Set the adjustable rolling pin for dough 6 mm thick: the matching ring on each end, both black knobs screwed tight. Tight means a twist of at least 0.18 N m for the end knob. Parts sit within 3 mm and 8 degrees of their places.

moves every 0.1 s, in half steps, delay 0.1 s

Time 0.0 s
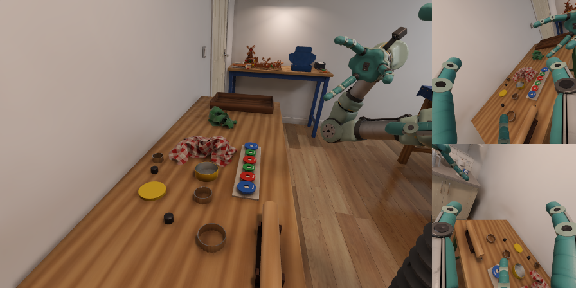C528 R582524391422511438437499578142t500418647i571541647m429541647e616584443 L571514327445507584584498555142t500582647i571459647m429459647e597542217

R503498499 L503498499
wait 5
R506494495
hold
R508494496
hold
R505496497
hold
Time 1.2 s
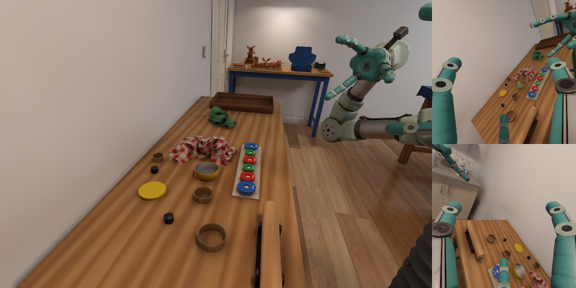C528 R583524391422511438438499578142t500418647i571541647m429541647e616584444 L571513327446507584584498555142t500582647i571459647m429459647e597542217

hold
B502498500
B509490501
B519478503
B528467504
B535460505
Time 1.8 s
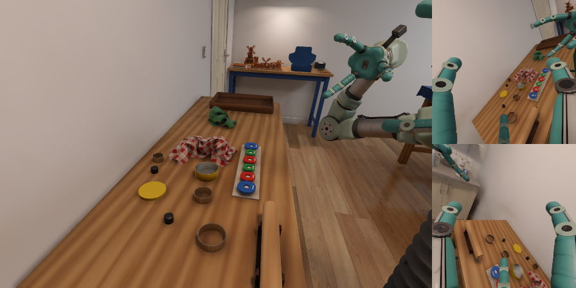C528 R580523392422511438437498578142t500418647i571541647m429541647e611584447 L569513329445506583583499555142t500582647i571459647m429459647e593543220

B539456505
B538457506
B533462505
L516492490 B526471504
B516482502
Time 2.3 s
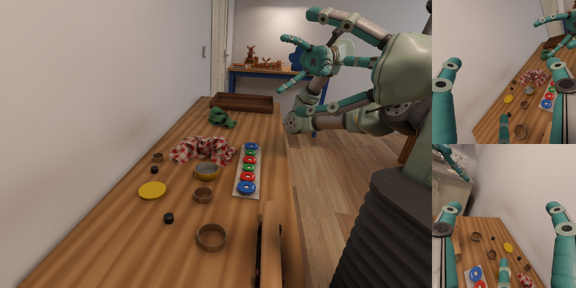C528 R552525410424512436436500577142t500418647i571541647m429541647e586583463 L542514346444508582582498557142t500582647i571459647m429459647e572543236

hold
hold
hold
hold
hold
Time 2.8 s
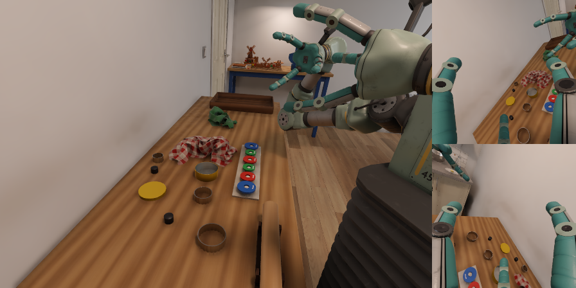C528 R549524411424511436435499576142t500418647i571541647m429541647e581583466 L540513348443507582582498557142t500582647i571459647m429459647e568542238

hold
hold
hold
hold
hold
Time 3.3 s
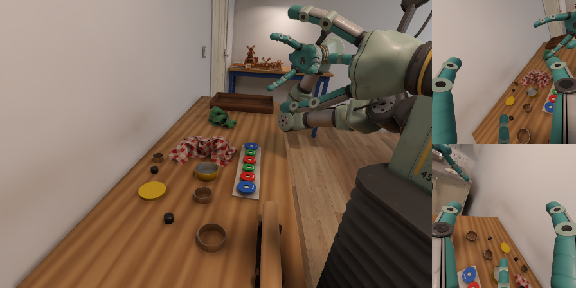C528 R548524412424511436435499576142t500418647i571541647m429541647e581583466 L539514349443507582582498557142t500582647i571459647m429459647e567542239

hold
hold
hold
R486502498499502496500t500506500i495497500m505497500 L508478507502496494500t500494500i495503500m505503500
R469506499497506489500t500512500i490494500m510494500 L515458518506490487500t500488500i489506500m511506500
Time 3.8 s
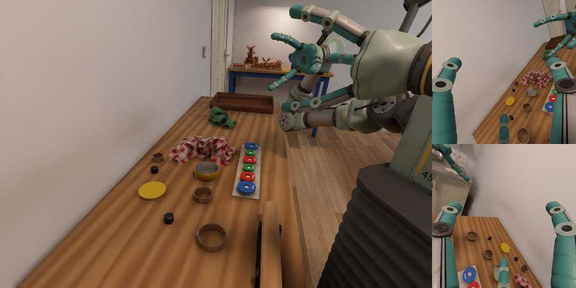C528 R548524412424511436435499576142t500418647i571541647m429541647e581583466 L539513348443507582582498557142t500582647i571459647m429459647e567542239

R444516499497512478500t500511500i490494500m510494500 L524438531509482478500t500489500i490506500m510506500
R425524499495516471500t500509499i491495499m509495499 L532432539514478471500t500491500i491505500m509505500
R411534497496520467500t500506500i491495500m509495500 L535442541515474467500t500494500i490506500m510506500
R407542496496522465500t500505500i490495500m510495500 L535462534516472463500t500495500i491505500m509505500
R410548492499526464500t500506500i490494500m510494500e500470513 L528488526515470461500t500495500i497502500m503502500
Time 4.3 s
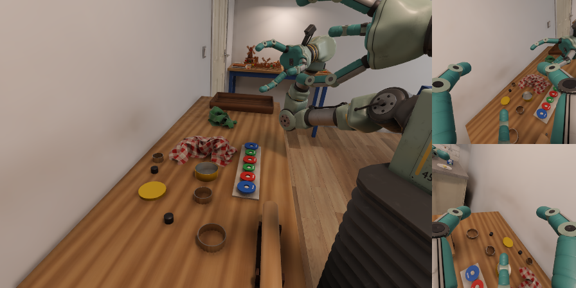C528 R539527412422519440441509580118t500432647i558533647m442533647e582582467 L542505353437511577576485564119t500568647i558466647m442466647e565527249

R416552492501526463500t500507500i490494500m510494500 L520510515515470461500t500493500i497502500m503502500
R425552491503528463500t500508500i492495500m508495500 L510530507515472461500t500501500i496502500m504502500
R435552492505528466500t500508500i496498500m504498500 L502544501514472462500t500492501i483510499m517510499
R447550494505528466500t500508500i497498500m503498500 L494558494514472462500t500497500i499500500m501500500
R459548497507528466500t500499500i499499500m501499500 L488566490513470460500t500492500i494503500m506503500e500488515
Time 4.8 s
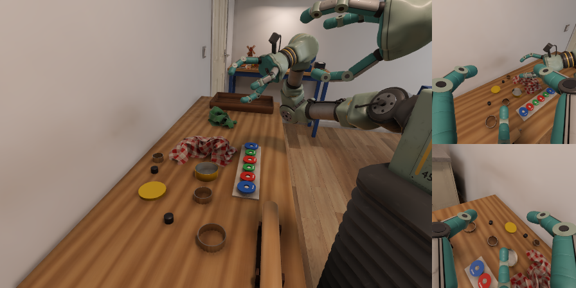C528 R519540411421542456462523590088t500444647i543525647m457525647e582573471 L546506358427524564551458575096t500561647i546473647m454473647e565515259

R473546500507530466500t500499500i493496499m507496499 L486572485515470461500t500501499i507496500m493496500e502490507
R484542503506530468500t500503500i499500500m501500500e496428511 L483576482515468461500e504488499
R496540507506532468500e488438505 L481582479514470462500e497506501
R506538508506532468500t500505500i502501500m498501500 L480586477514468462500e496512501
R513536511506532468500t500501500i498499500m502499500 L478590476514468462500e494516500
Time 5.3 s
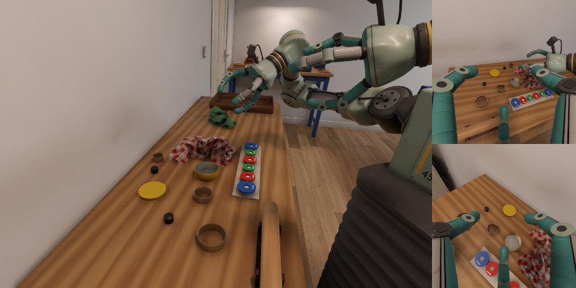C528 R513550412426562474487525596080t500449647i540524647m460524647e582558474 L542522355423539551520440577097t500558647i548472647m452472647e565513261

R522534511504530468500t500502500i501500500m499500500 L481592475514468462500e491524501
R526536510504530468500 L483594476514468462500e492522499
R530538510503530465500 L485596474513468464500e488532498
R529544509503530465500 L489598475513468464500e488534505
R529552509503528465500e485484493 L491600476513466464500e487536502
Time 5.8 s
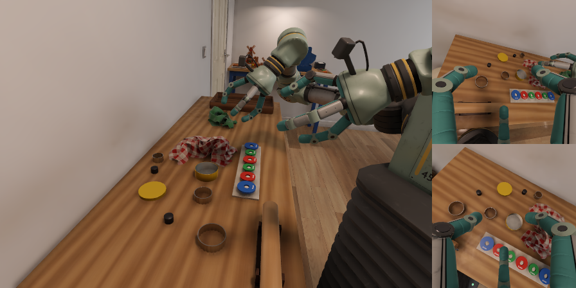C528 R517559415438578491514522597080t500452647i541524647m459524647e576553472 L537542350425554538486431571098t500558647i549472647m451472647e563517261

R525562508501526465500e493486496 L495602477513466464500e486542504
R523568507501526465500e496488499 L499606477512466464500e484550503
R521576507499526464500e497496497 L505606478512466464500e486546504
R520584504497526463500 L509608478511464466500e485550508
R518592504495528463500 L515610480509464465500e484558510
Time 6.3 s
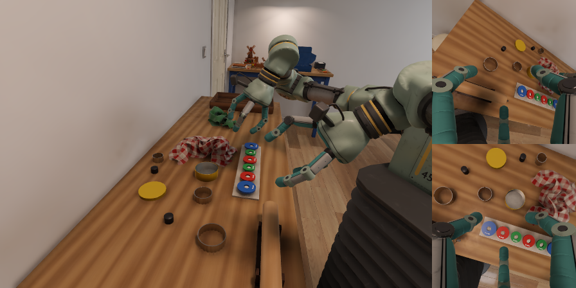C528 R521570417457590501535516593080t500452647i541524647m459524647e575550471 L536561345432568528456432559098t500558647i549472647m451472647e560525261

R518596504494528465500 L519612481509464465500e486558510
R520600504494528467500 L524612483509464465500e488558511
R523598505491528468500 L530610484508464467500
R527594508493530470500 L536608484506464468500
R529586509492530472500 L540604486504464468500e491570516
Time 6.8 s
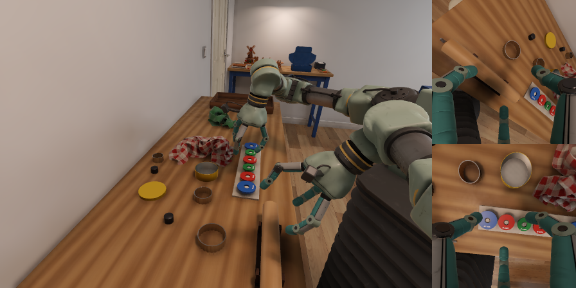C528 R526592418484599503557507582080t500452647i541524647m459524647e575556470 L540587341447583516426445538098t500558647i549472647m451472647e558536263

R525570508494526479500 L539588489503468471500e493550515
R521554507495522484500 L534570492503474478500e496538513
R515532505 L525542495
L514520496
hold
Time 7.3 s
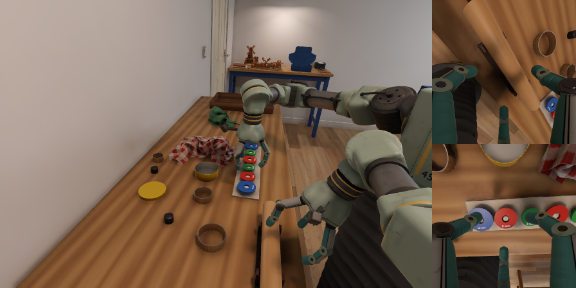C528 R531607420499600500571500571080t500452647i541524647m459524647e577560471 L547605339460591509411459519098t500558647i549472647m451472647e556547266

hold
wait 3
L503496497
L505496497
hold
hold
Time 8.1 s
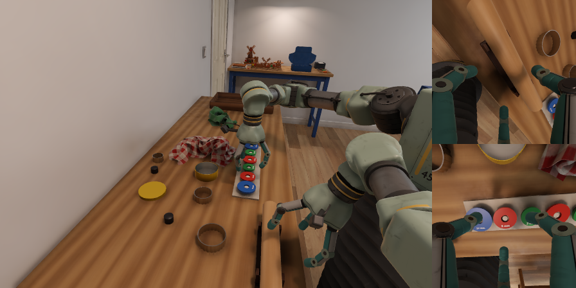C528 R531608420500600500571500570080t500452647i541524647m459524647e578560472 L548606339461592508410460519098t500558647i549472647m451472647e556547265

L503496499
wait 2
R500518500 L493516502
R499540504 L482536505
R499560504 L475554507
R499564504 L473558506500500500500e500534506
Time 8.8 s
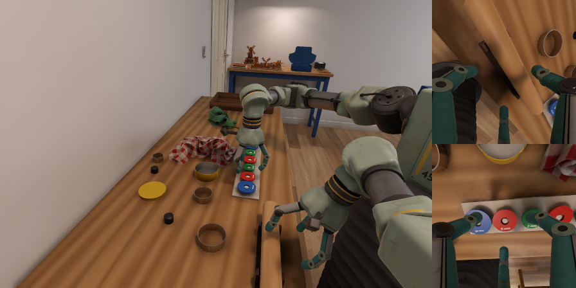C528 R531610421500600500571500570080t500452647i541524647m459524647e578561472 L547608339461592508410460519098t500558647i549472647m451472647e556549266

R499554502 L479552506e499522508
R502542501t500504500i496498500m504498500 L484540503t500494500i497502500m503502500e499512508
R503524499t500505500 L491522501t500486500i490506500m510506500
Rt500505500i496498500m504498500 L498510499i490506500m510506500
Rt500505500i496498500m504498500 Lt500503500i490506500m510506500
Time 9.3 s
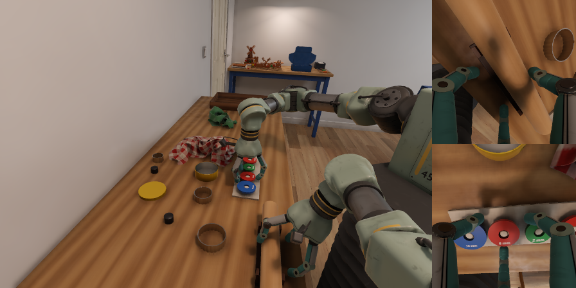C528 R530621421500600500571500570074t500455647i539523647m461523647e579564472 L542618340461592508410460519089t500552647i546474647m454474647e556553267

Rt500505500i496497500m504497500 Li490506500m510506500
Rt500505500i496497500m504497500 Li489506500m511506500
Rt500505500i495497500m505497500 Li489506500m511506500
Rt500506500i495498500m501500500 Li489506500m511506500
Rt500506500i495498500 Li489506500m511506500
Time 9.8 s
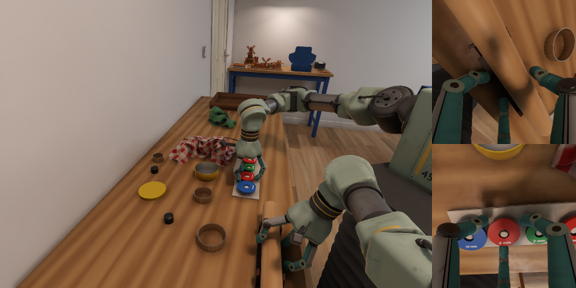C528 R530621421500600500571500570060t500463647i533519647m465520647e579564472 L542618340461592508410460519064t500555647i528484647m472484647e556553267

Rt500506500i495497500 Li489507500m511507500
Rt500506500i495497500 Li489507500m511507500
Rt500506500i495497500 Lt500498500i496502499m504502499
Rt500500499i495497500 Lt500489499i491505495m509505495
Rt500503499i497498499m504497499 Lt500497500i496502500m504502500
